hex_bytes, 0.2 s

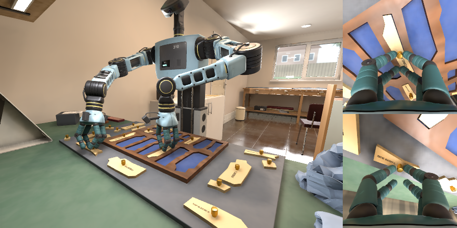R -312 236 558, -5 95 -32, 99 1 -15, 13, tips 18 -15 131, 19 15 131, -19 15 131, -19 -14 131. L -16 235 549, 1 100 1, -45 0 89, 10, tips 19 13 131, 19 -13 131, -19 -7 129, -19 7 129. Base. Camera 281, 0 20 98, 100 0 0

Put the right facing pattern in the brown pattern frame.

800800800800800800FFF80082F8008007DA8008007D68008008248017FE7FB787800800800D708008308048007CD8048007CF80580082E805800800800
